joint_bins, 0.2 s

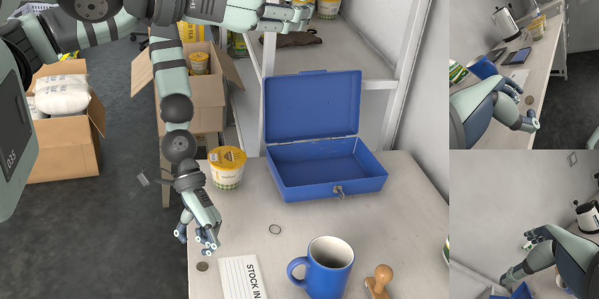R joints 151 44 81 121 66 20 74, 505 -104 546, 66 75 -9, 73 -66 -17, 81, tips 13 -10 103, 18 89 104, 3 90 105, -11 90 102. L joints 106 22 39 115 1 13 -47, 402 -19 32, -26 -29 -92, -74 68 -1, 24, tips 13 -14 91, 13 -65 91, 5 -37 62, -8 -34 56. Torso joints 738. Camera 402 -621 680, 8 82 -57, 100 -9 1

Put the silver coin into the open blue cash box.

128 128 128 128 128 128 128 255 128 128 128 128 128 128 128 128 128 128 128 128 126 122 130 123 129 126 128 79 128 128 128 128 128 128 128 128 128 128 128 128 128
